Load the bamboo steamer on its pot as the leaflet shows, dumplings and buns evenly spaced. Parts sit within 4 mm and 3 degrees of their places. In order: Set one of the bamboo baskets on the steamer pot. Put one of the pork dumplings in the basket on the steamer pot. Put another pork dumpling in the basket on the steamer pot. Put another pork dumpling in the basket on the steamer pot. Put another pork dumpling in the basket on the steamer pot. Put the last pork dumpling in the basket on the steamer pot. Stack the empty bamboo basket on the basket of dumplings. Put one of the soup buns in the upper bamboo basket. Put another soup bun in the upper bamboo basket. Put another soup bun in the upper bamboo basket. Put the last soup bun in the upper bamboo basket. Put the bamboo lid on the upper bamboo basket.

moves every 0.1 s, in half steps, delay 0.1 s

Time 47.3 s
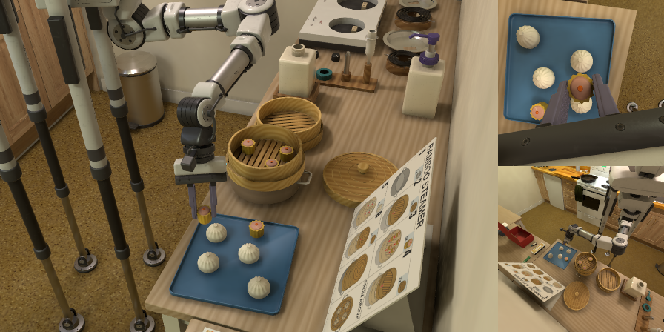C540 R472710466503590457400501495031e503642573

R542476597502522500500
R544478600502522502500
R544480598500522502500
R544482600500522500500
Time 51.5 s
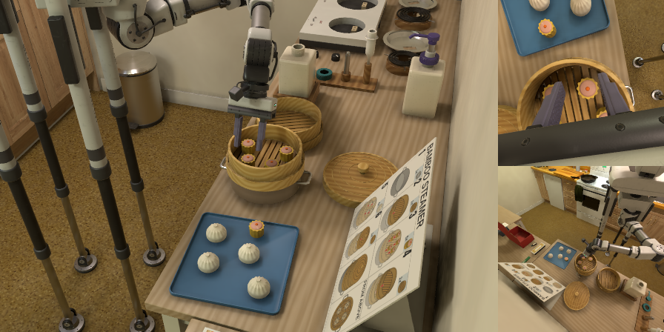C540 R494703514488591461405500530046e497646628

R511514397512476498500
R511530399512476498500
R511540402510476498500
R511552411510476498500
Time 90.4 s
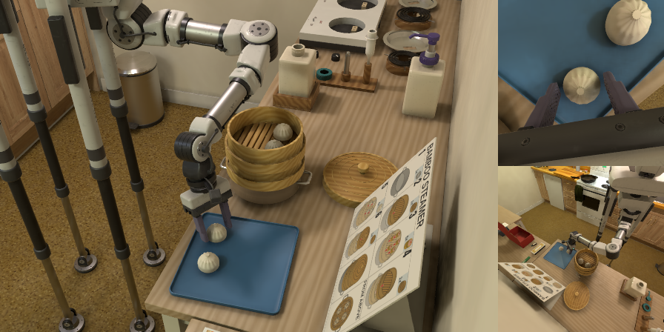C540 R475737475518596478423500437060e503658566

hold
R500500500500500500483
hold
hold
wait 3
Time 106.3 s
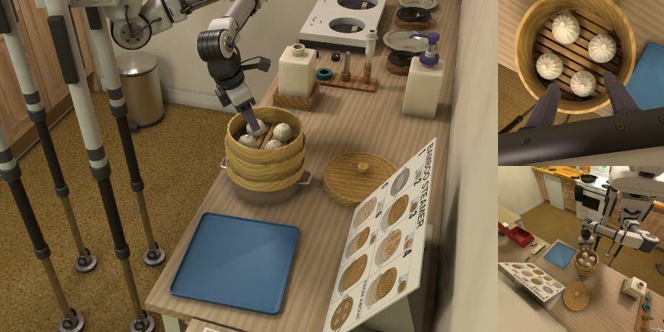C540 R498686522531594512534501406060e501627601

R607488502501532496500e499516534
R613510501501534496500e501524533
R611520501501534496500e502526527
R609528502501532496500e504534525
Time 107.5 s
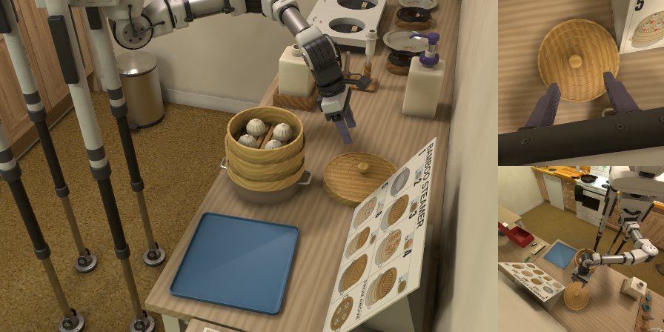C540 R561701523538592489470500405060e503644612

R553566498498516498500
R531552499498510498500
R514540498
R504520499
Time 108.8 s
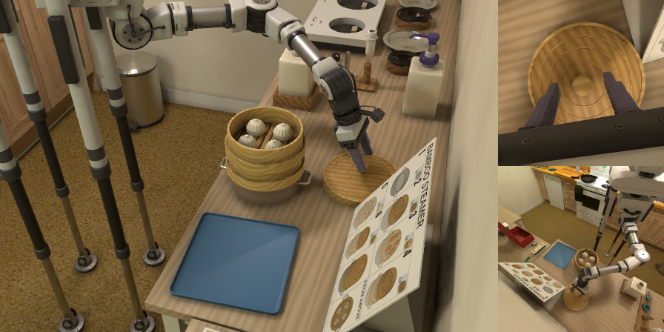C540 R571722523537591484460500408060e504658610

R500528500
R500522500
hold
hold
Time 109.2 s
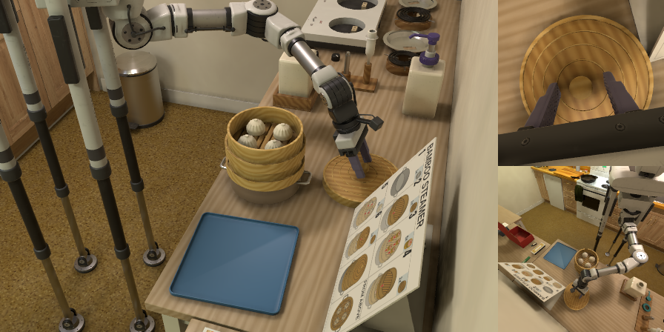C540 R571729523537591484460500408060e504661609

hold
R500500500500500500460
R500500500500500500460
R500500500500500500460
hold
R500500500500500500460
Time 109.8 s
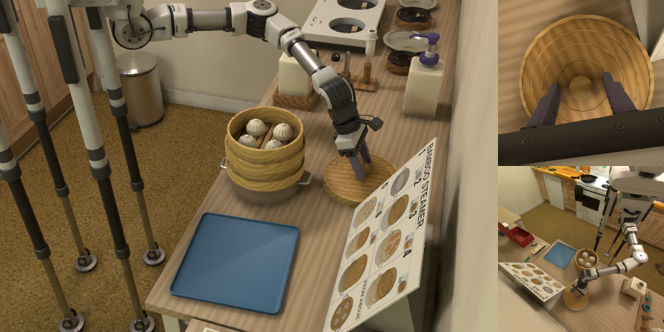C540 R571729523537591484460500408049e504661609

R500500500500500500460
R500500500500500500471
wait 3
R500482500
R500460500
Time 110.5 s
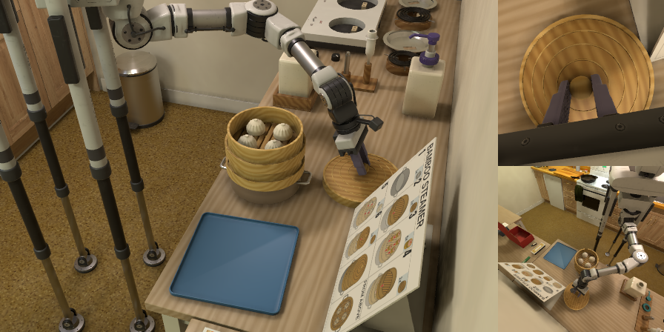C540 R571729523537591484460500408029e504661609

R500428500
R500406500
R500390500
R496386501
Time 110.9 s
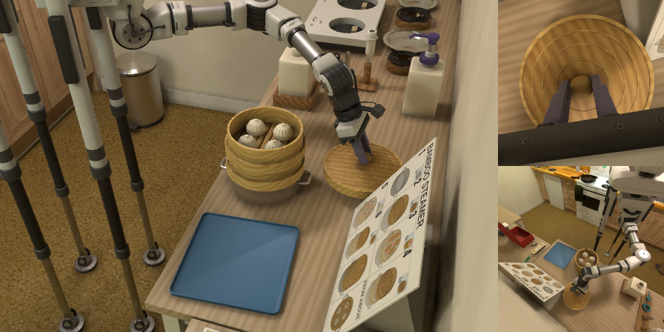C540 R571717523537591484460500408029e504655610

R486388502500504500500
R473390504500506500500
R458396510500510500500
R443402514500514500500
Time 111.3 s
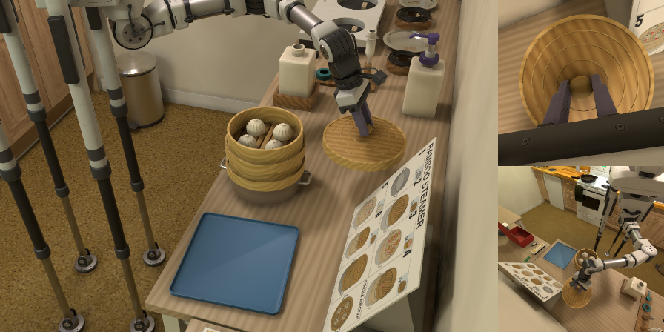C540 R568694524537591483458500409029e503644612

R429416516500518500500
R416428518500520500500
R406442520500522502500
R399454523500524502500
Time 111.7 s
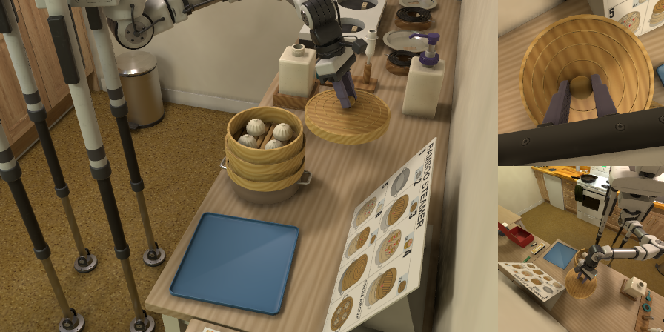C540 R554677527535591479448500415029e498635621

R395470525500526500500
R393486524500526500500e473506557
R402504522500524502500
R420520518500520502500
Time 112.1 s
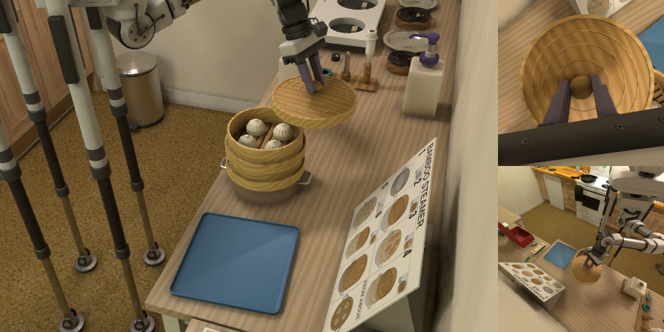C540 R534670531531591473434501425029e493632632

R450530511500512502500
R473530504500506500500
R490520500
R496508501500502500500
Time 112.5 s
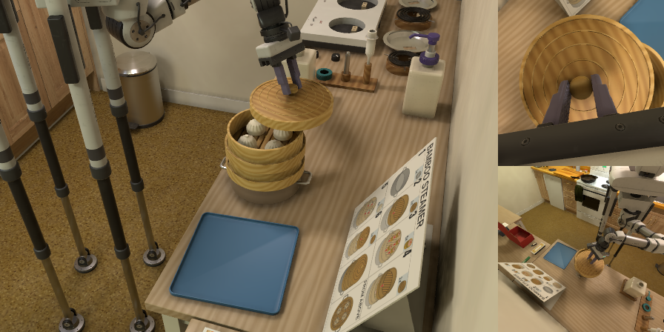C540 R523674534528591470427500431029e490636638

hold
R500498500
hold
hold
R483502491
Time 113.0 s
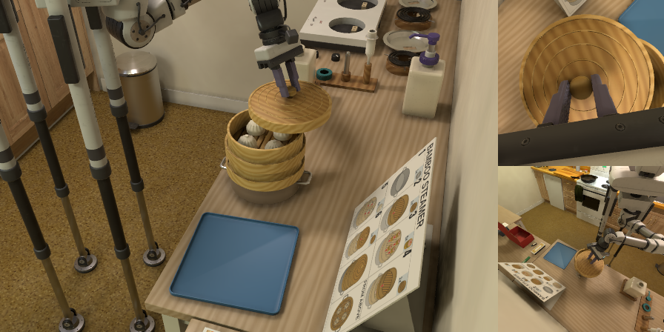C540 R522676534528591470426500432029e490636639

R462504482
R443508473
R436510470
R441518475
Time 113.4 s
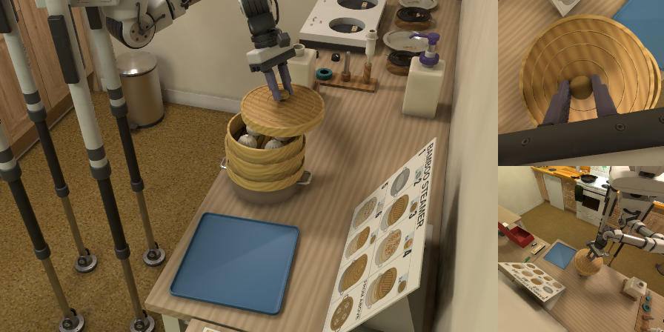C540 R515677531528591470426500432029e491635637

R454526481
R475534488
R489536494
R498530500
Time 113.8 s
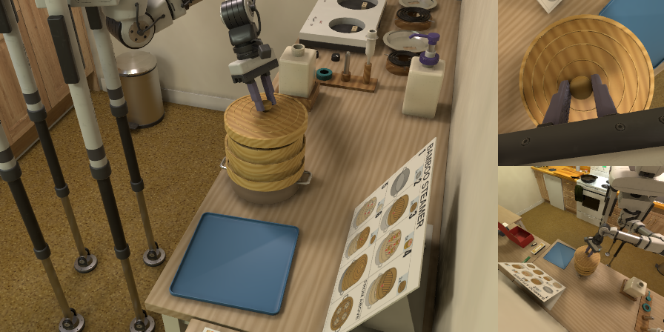C540 R506682526528591470426501432029e493635633

R500522502
R500510500
hold
hold
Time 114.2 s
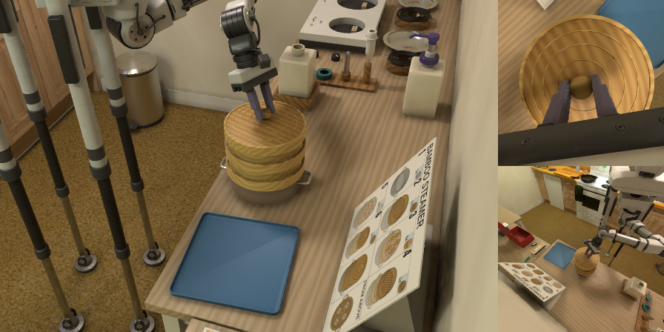C540 R506687526528591470426500432029e493637634

hold
R500500502500500500521
hold
hold
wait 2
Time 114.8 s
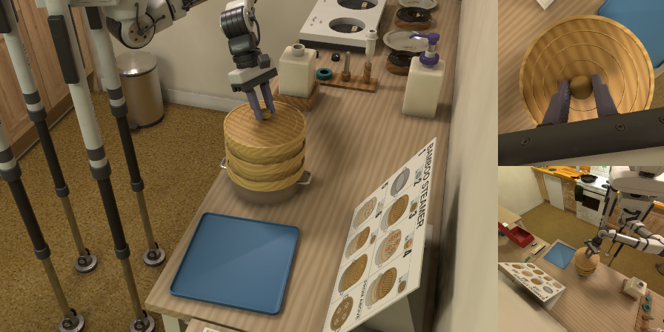C540 R506687526528591470426500432037e493637634

hold
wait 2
R500484500500500500540
R500464500500500500540
R495438503500500500540
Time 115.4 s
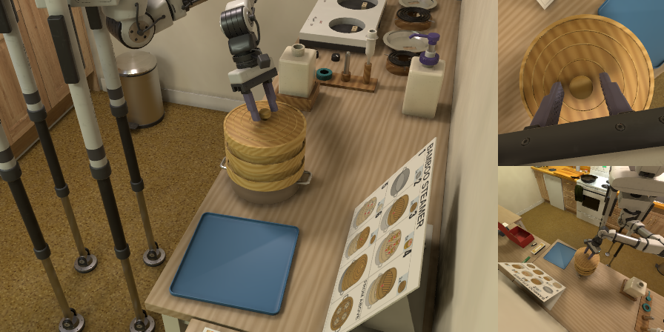C540 R506686526528591470426500432050e493636634

R487420508500500500540
R468414522500500500540
R453420533500500500531
R448434539
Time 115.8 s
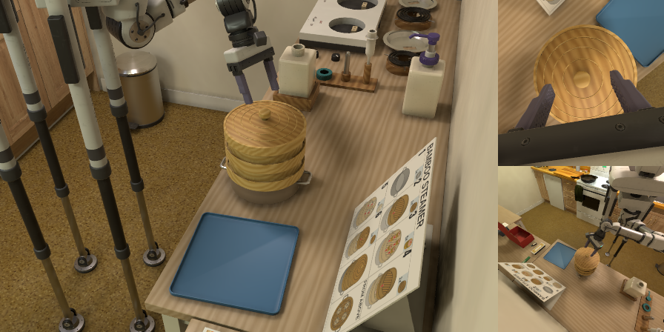C540 R503671528528591470426500432084e490630635

R452448535e478488525
R464466527e485496518
R473482518e490498513
R486494510e493496507
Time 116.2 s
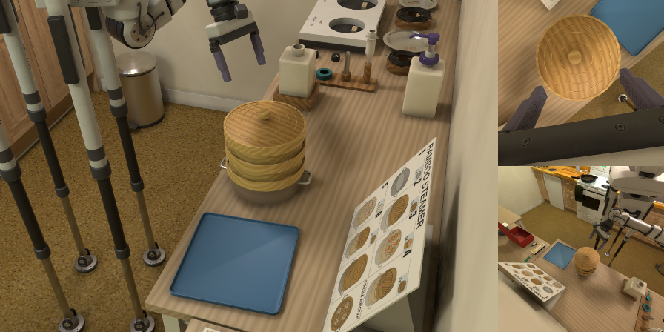C540 R493660535528591470426500432100e486626640

hold
hold
hold
hold
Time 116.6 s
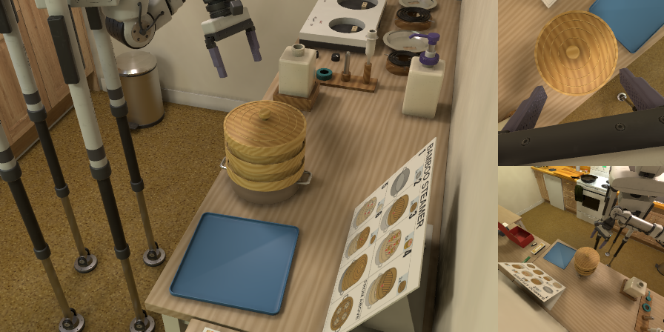C540 R491659536528591470426500432100e485626641

hold
hold
hold
hold
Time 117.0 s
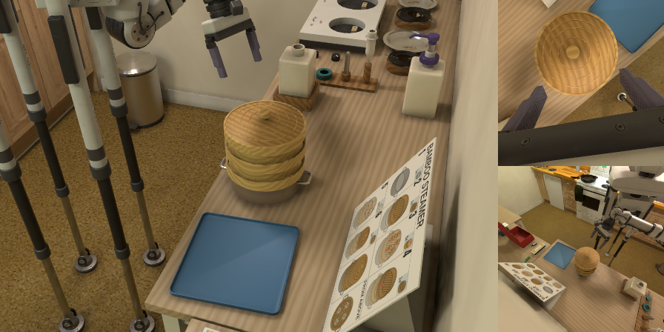C540 R491659536528591470426500432100e485626641

hold
hold
hold
hold
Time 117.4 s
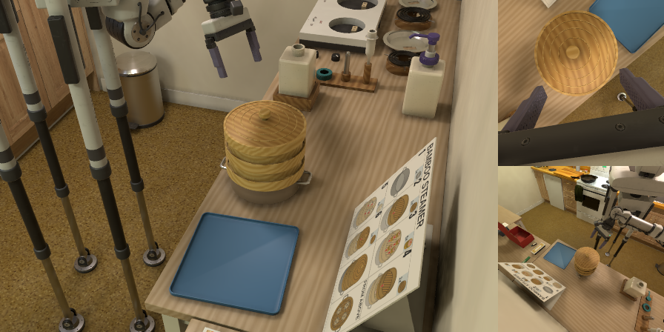C540 R491659536528591470426500432100e485626641

done
